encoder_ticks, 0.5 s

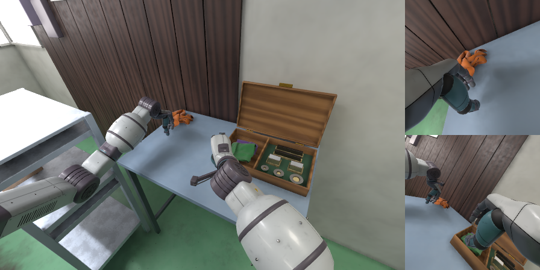R joints 78 49 -63 118 21 -42 52, 759 -45 1042, 48 31 -82, 72 40 57, 44, tips 21 26 153, 30 90 154, 6 90 154. L joints 70 22 -13 66 12 -76 24, 950 396 889, -1 -1 -100, -93 -37 2, 41, tips 21 -27 153, 30 -88 155, 6 -88 154. Torso joints 475. Base. Camera 289 -304 1554, 65 45 -61, 52 -85 -8
2933,2601,1336,3395,2290,1570,2644,44,21,26,153,30,90,154,6,90,154,2844,2295,1895,2799,2182,1182,2323,41,21,-27,153,30,-88,155,6,-88,154,475,0,0,2048

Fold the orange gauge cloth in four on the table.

2933,2601,1336,3394,2291,1571,2644,44,22,25,153,30,90,154,6,90,154,2882,2286,1891,2726,2181,1217,2307,41,21,-27,154,30,-88,155,6,-88,154,475,0,0,2048
